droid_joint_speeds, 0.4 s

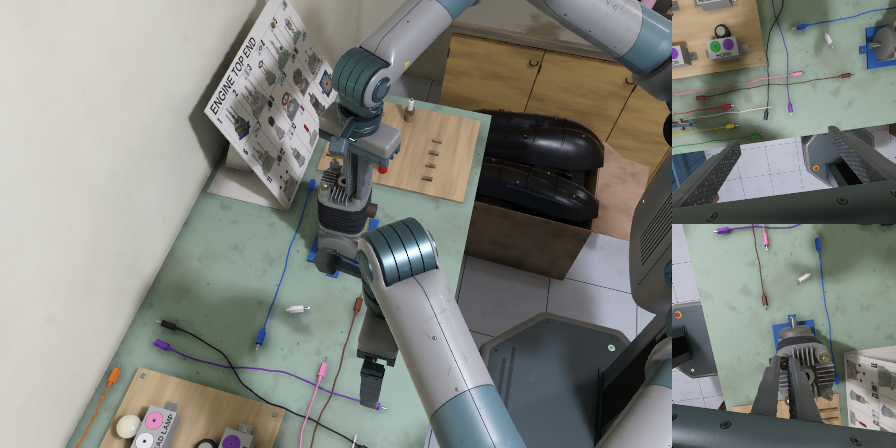R joints 118 3 -113 77 -57 78 -10, 627 57 1046, 0 0 -100, 96 -28 0, 12. L joints 116 63 -92 111 -71 105 -129, 505 376 1101, 0 0 -100, 1 -100 0, 128. Torso joints 651. Base. Camera 466 737 1924, 16 -55 -82, -96 -29 0

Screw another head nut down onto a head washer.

[0.22, -0.12, -0.39, 0.01, 0.39, -0.25, 2.03, 1.00, 0.00, 0.00, 0.00, 0.00, 0.00, 0.00, 0.00, 0.00, -0.002, 0.000, 0.000, 0.000]
